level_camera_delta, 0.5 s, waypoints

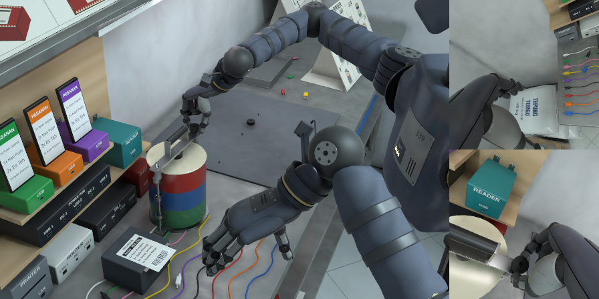R -63 745 1207, -5 99 -13, -82 3 58, 14, tips 16 27 125, 15 67 125, 7 45 63, -10 43 56, -22 42 51. L 48 599 597, 0 100 0, 100 0 8, 96, tips 15 12 123, 21 -106 124, 4 -106 125, -13 -107 122, -28 -104 102. Base. Camera 973, 1 56 83, 100 -2 0

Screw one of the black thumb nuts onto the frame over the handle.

R501499501507397514508t499494499i500504500m500499509r500498508l500499505 L500500501 B500500500
